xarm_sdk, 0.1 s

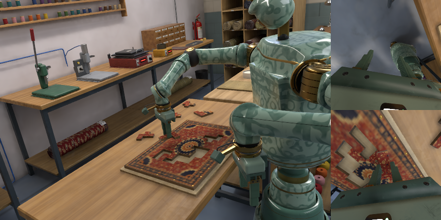R 509 -177 941, -1 0 -100, 39 -92 0, 26. L 331 392 1014, -1 0 -100, 0 -100 0, 69. Base. Camera 544 1003 1511, -3 -93 -36, -99 8 -12
right.set_servo_cartesian([509.4, -176.8, 941.3, -179.7, 0.8, 22.9])
right.set_gripper_position(199)
left.set_servo_cartesian([331.3, 391.5, 1014.0, 179.9, 0.5, -0.1])
left.set_gripper_position(531)
base.move(0.0, 0.0, 0.0)

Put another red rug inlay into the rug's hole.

right.set_servo_cartesian([540.5, -130.1, 931.8, -180.0, 0.4, 38.4])
right.set_gripper_position(5)
left.set_servo_cartesian([331.1, 391.5, 1014.0, 179.9, 0.5, 0.0])
base.move(0.0, -0.2, 0.0)
